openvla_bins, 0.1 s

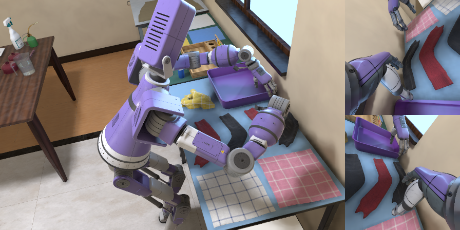R 473 40 1323, 13 74 66, 47 -63 62, 85, tips 15 -3 124, 21 97 126, 4 99 125, -12 99 122. L 483 -132 1535, 33 61 72, -55 -50 67, 85, tips 15 3 124, 21 -97 126, 4 -99 125, -12 -99 122. Base. Camera 1876, -13 -74 -66

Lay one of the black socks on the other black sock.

133 130 133 128 128 128 206 128 130 128 128 127 128 128 128 128 128 128 128 134 132 130 129 129 129 205 128 126 128 128 129 128 128 128 128 128 128 128 128 128 128
